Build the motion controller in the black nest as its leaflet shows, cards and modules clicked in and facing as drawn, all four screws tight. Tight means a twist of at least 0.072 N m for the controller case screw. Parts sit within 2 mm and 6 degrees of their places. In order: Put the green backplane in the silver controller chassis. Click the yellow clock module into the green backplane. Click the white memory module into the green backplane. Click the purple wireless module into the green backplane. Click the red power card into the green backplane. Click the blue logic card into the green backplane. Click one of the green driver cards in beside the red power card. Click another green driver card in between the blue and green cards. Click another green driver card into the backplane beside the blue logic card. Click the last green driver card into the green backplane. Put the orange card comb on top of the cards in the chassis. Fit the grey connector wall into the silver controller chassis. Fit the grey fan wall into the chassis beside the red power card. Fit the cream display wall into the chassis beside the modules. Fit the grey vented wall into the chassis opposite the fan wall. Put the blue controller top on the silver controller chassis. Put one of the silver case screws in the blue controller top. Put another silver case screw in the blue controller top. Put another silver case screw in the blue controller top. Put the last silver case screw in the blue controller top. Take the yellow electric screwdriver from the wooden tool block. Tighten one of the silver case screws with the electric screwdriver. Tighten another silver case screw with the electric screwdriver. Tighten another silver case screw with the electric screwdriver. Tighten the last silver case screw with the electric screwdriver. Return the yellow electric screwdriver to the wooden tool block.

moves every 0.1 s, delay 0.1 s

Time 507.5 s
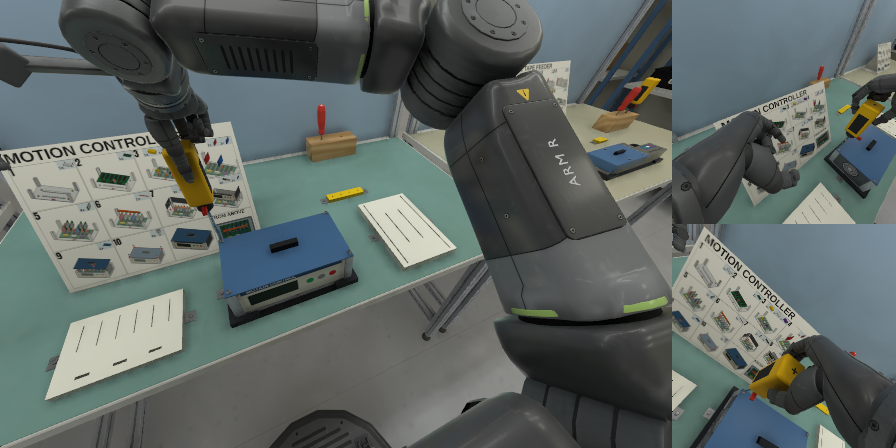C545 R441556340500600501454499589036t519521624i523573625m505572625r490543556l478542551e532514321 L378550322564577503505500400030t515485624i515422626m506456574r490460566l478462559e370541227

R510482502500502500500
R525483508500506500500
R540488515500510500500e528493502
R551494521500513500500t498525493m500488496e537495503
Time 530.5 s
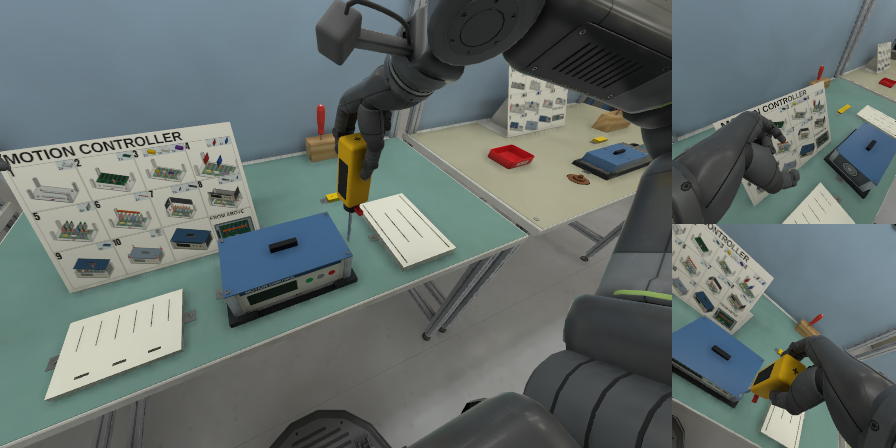C545 R509549333498600502455497589036t516521624i524572625m505573625r489543556l478542551e599522312 L378550323564577503505500400030t515485624i515422626m506456574r490460566l478462559e369541228

B524492500
B535488500
B545485500
B552483500
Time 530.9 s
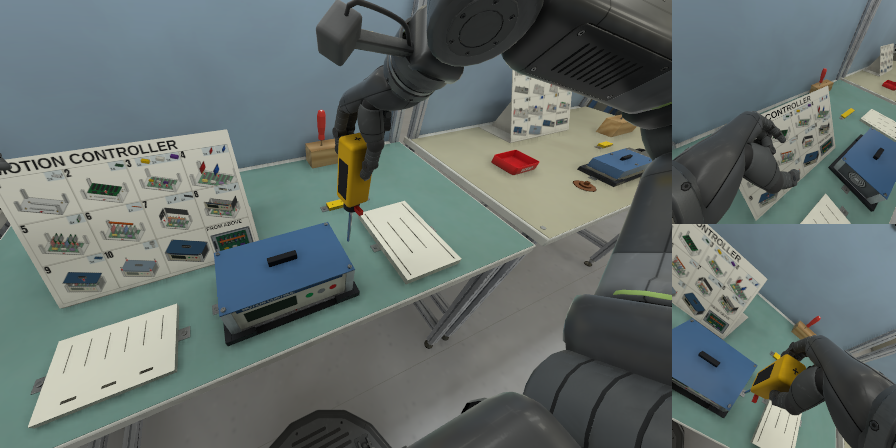C544 R510549334498600502455497589036t516521624i524572625m505573625r489543556l478542551e599522313 L378550323564577503505500400030t515485624i515422626m506456574r490460566l478462559e369541229

B557482500
B559481500
B558481500
B556482500
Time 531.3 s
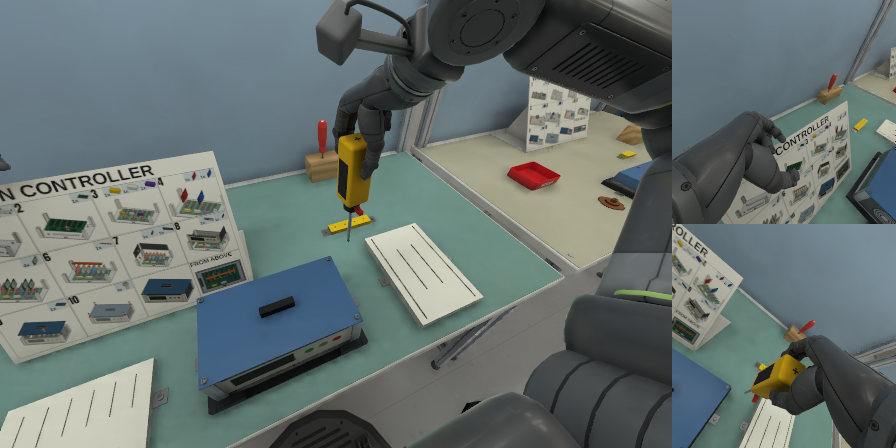C545 R510549333498600502455497589036t516521624i524572625m505573625r489543556l478542551e599522311 L378550322564577503505500400030t515485624i515422626m506456574r490460566l478462559e369541227

B550484500
B543486500
Rt499525493m500488496 B534489500
R501497496 B522493500
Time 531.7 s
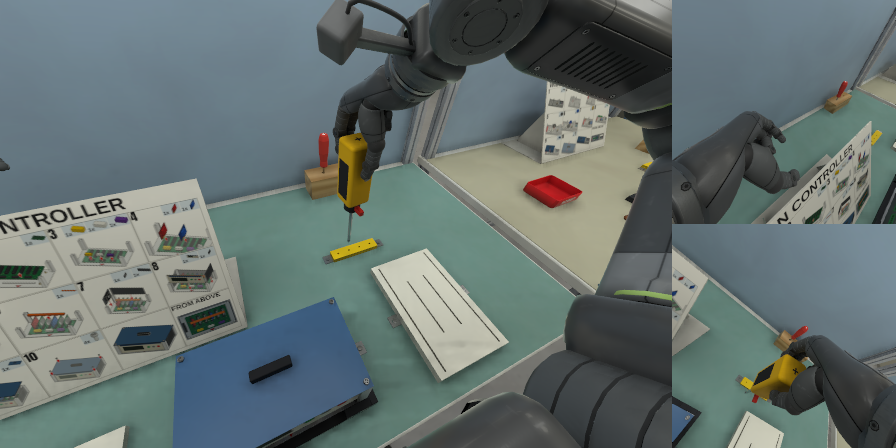C545 R510549332498600502455498589036t515521624i524572625m505573625r489543556l478542551e599521309 L378550322564577503505499400030t515485624i515422626m506456574r490460566l478462559e369541225

B511497500
hold
hold
Rt503524494m500487496
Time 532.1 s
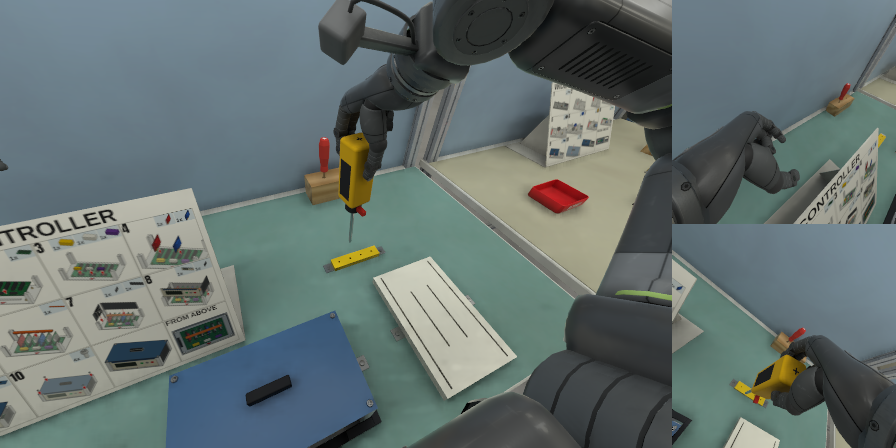C545 R510548332498600502455497589036t513521624i524572625m505573625r489543556l478542551e599522311 L378550322564577503505500400030t515485624i515422626m506456574r490460566l478462559e369541227

hold
hold
hold
hold
